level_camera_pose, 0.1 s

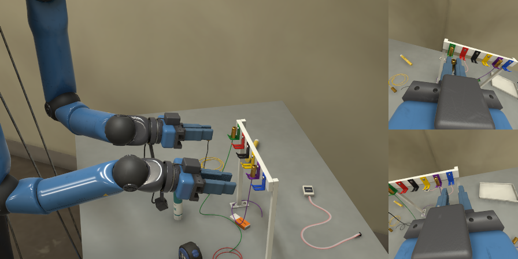R 78 799 1068, 95 26 19, 20 0 -98, 26. L 35 799 1283, 96 16 22, 23 -7 -97, 11. Base. Camera 1929, 0 52 85, 100 0 0
R519700517595526519520500402026 L509700571596516522523493403011 B500500500

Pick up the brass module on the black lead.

R520700517 L516700559597512520520497402000
